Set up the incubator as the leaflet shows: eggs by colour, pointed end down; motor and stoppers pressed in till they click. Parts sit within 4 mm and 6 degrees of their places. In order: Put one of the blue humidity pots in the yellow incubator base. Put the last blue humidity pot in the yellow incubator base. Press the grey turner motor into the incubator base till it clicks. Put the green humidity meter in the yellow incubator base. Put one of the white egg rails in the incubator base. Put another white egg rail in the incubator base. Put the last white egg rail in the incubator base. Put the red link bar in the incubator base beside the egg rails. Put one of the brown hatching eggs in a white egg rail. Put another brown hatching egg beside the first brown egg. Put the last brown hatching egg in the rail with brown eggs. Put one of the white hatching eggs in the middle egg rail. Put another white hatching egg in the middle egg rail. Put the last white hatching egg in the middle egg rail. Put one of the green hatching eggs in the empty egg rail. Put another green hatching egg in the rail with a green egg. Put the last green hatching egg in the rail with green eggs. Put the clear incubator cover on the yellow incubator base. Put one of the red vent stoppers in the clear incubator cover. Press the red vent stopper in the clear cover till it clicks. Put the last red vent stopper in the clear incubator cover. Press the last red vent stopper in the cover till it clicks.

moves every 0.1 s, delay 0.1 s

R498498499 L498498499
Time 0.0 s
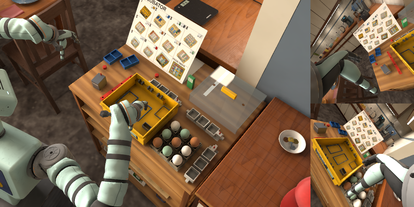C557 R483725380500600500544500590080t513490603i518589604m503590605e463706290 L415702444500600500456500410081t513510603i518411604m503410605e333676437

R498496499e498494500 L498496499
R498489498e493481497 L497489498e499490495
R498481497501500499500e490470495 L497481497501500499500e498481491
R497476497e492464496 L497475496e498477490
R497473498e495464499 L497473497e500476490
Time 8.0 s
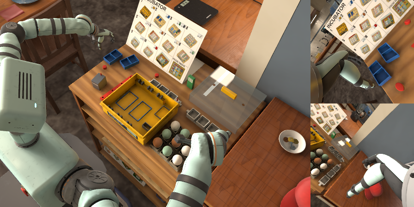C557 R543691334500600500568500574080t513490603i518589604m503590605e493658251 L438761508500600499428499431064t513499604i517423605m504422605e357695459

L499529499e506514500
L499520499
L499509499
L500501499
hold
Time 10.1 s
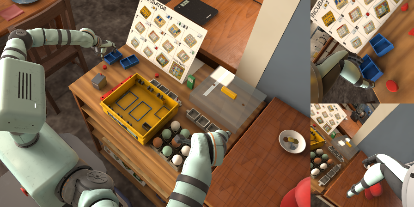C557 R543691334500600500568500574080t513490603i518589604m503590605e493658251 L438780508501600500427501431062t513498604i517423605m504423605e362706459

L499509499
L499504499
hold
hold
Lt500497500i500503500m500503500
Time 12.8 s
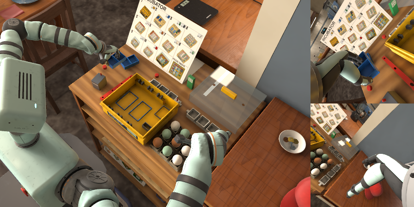C557 R543691334500600500568500574080t513490603i518589604m503590605e493658251 L449754474495600502430498428042t513488605i518434605m504433605e362690459

L516499448500500502500
L516499448500499502500
L516498449
L515501452499499502500
L511511462
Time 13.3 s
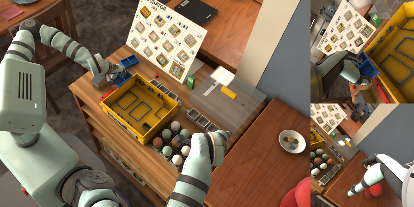C557 R543691334500600500568500574080t513490603i518589604m503590605e493658251 L458754445492600503432497427042t513488605i518434605m504433605e380691459

L507521475e526512494
L503529488e514517497
L500531497
L498525500
L498516500
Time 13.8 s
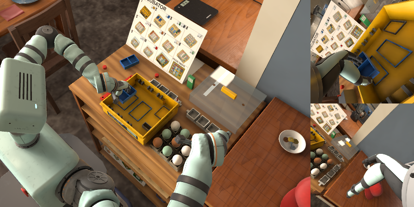C557 R543691333500600500568500574080t513490603i518589604m503590605e493658251 L462767433490599502432495427042t513488605i518434605m504433605e392698456

L498507500
hold
L499499500
Lt501484497i499510498m500504499
hold
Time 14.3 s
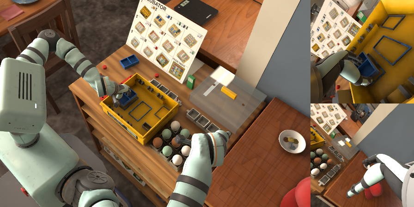C557 R543691333500600500568500574080t513490603i518589604m503590605e493658251 L462772434490599502432495427042t513488605i518434605m504433605e392701456

hold
hold
hold
L498499500
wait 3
L498504500
L498509500499500499500
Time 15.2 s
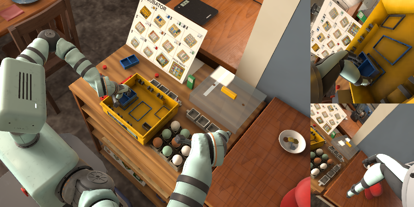C557 R543691333500600500568500574080t513490603i518589604m503590605e493658251 L462772434490599502432495427042t513488604i517433605m504433605e392701456

L498508500
L498504500
L500500500
R498498499 L501499500
L502499500
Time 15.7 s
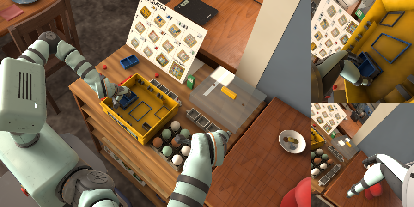C557 R543691334500600500568500574080t513490603i518589604m503590605e493657251 L462776434491600501432494427042t513488604i517433605m503433605e392704456

hold
L500499500500500499500
L499501500499500497500
L497503500499500495500
L496504501499500494500
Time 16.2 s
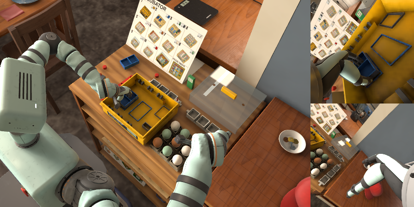C557 R543691333500600500568500574080t513490603i518589604m503590605e493657251 L463777434494600500432496427042t513488604i517433605m503433605e390706456

L496503500499500495500
L496502499499500496500
L497501500
L498500500500500499500
hold
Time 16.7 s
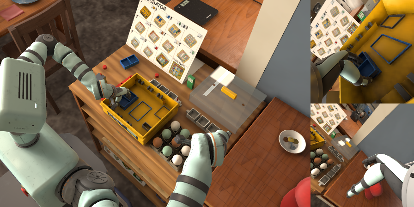C557 R543691333500600500568500574080t513490603i518589604m503590605e493657251 L462779434500600499432499427042t513488604i517433605m503433605e387708457

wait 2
Lt500492500i500506500m500503500
Lt500499500i500500501m500501500
Lt500501500i500499500m500499500
Lt500501500i500499500m500498500
Lt500502500i500498500m500498500
Lt500503500i500497500m500497500
Lt500507500i500494500m500494500
Lt500506500m500496500
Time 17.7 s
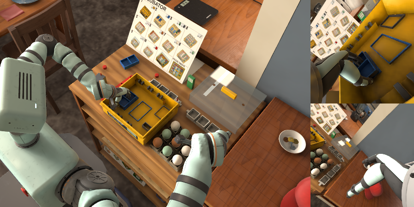C557 R543691333500600500568500574080t513490603i518589604m503590605e493657251 L462779434501600499432500427052t513492605i517428606m503428605e387708457

Lt500504500m500497500
Lt500501500
L499494500
L499486500
L498475502500501500500
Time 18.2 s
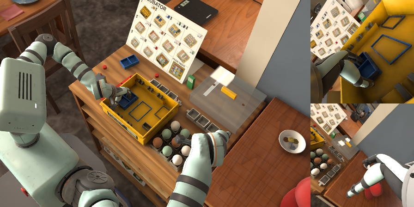C557 R543691333500600500568500574080t513490603i518589604m503590605e493657251 L462776434501600499432500427058t512496605i517425606m503425605e387707457

L498463505500503500500
L498462515500505500500
L498468529500505500500e480473504
L497478541500505500500t500501500m500499500
L497489548500505500500
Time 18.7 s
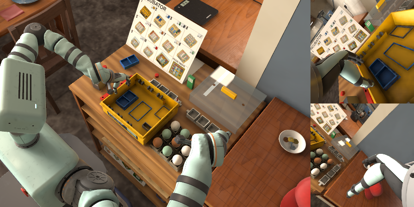C557 R543691333500600500568500574080t513490603i518589604m503590605e493657251 L461760443501600499427500432058t512496605i517425606m503425605e380695459

L497496550501505500500i500499500
L497499550501505500500
L496499550500505500500m500499500
L496498549501505499500
L497499549501505499500t500501500i500499500
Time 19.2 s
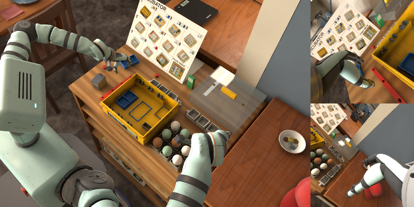C557 R543691334500600500568500574080t513490603i518589604m503590605e493657251 L460759474500600499420500440060t512497605i517424606m503424605e370693460

L497500549501505500500
L497504546501505500500
L498511540501504500500
L498518530501503500500
L498524518
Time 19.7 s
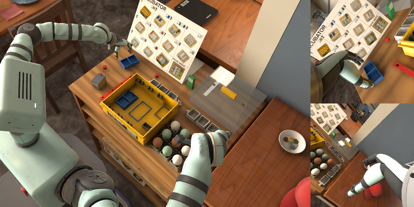C557 R543691334500600500568500574080t513490603i518589604m503590605e493657251 L460763496500600499415500447061t512498605i517424606m503424605e373697460

L499524509
L499518502
L499511499
hold
hold
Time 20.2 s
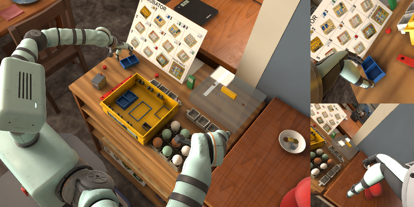C557 R543691334500600500568500574080t513490603i518589604m503590605e493657251 L460773500500600500415500447061t512498605i517424606m503424605e376705459

L499499499
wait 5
L499498499
hold
hold
L501506499
L502513499500500499500
L502518499
